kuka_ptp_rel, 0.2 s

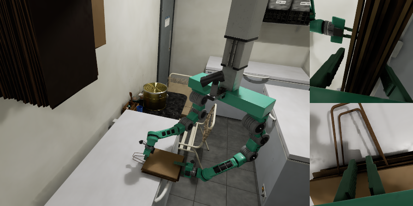R joints 2 -13 68 48 129 119 16, 519 -294 30, 11 -18 -98, -86 -50 0, 20. L joints -23 -36 36 78 117 -45 -7, 401 -91 26, 50 -87 0, 0 0 -100, 71. Torso joints 312. Base. Camera 1311 614 1243, -60 -63 -50, -74 67 4

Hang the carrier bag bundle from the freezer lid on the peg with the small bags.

R: PTP_REL {A1 -0.16, A2 -0.55, A3 0.43, A4 0.17, A5 -0.08, A6 0.14, A7 0.06}
L: PTP_REL {A1 0.03, A2 -0.08, A3 -0.01, A4 0.04, A5 0.03, A6 -0.04, A7 -0.03}
